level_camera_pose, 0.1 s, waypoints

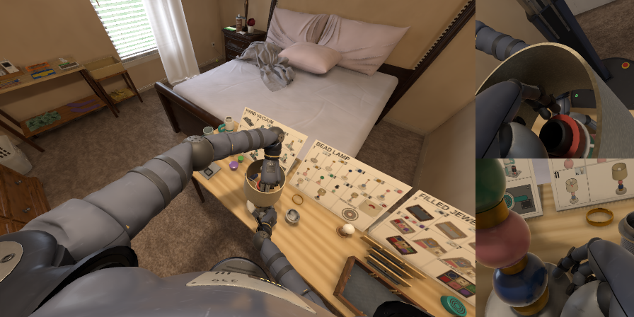R 125 817 301, -30 71 63, 90 0 43, 34, tips 17 13 124, 16 81 125, 6 43 74, -10 41 65, -21 39 59. L 110 615 329, -1 100 0, 10 0 99, 65, tips 15 -7 125, 24 -86 126, 7 -87 125, -10 -40 66, -22 -39 60. Base. Camera 857, 0 79 61, 100 0 0
R531704325470571563590500543034t500500500i500500500m500500500r500500500l500500500 L528654332499600500510500599065t500500500i500500500m500500500r500500500l500500500 B500500500

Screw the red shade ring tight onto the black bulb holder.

R531705325470572562590500543038t498497500i499502500r500500499 L528654333500600501430500572065r500499499
